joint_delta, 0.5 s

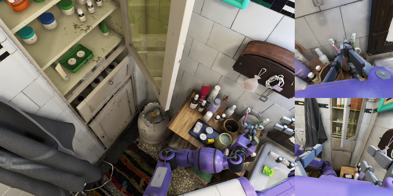R joints 37 78 80 120 -53 85 18, 322 -297 529, 64 76 -12, 75 -65 -11, 128. L joints 89 -5 -63 100 -9 -74 -122, 451 -440 163, 68 -69 -25, -72 -70 0, 9. Torso joints 408. Camera 194 178 1224, 45 -7 -89, -15 -99 0

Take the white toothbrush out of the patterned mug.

L558487575547561419447491
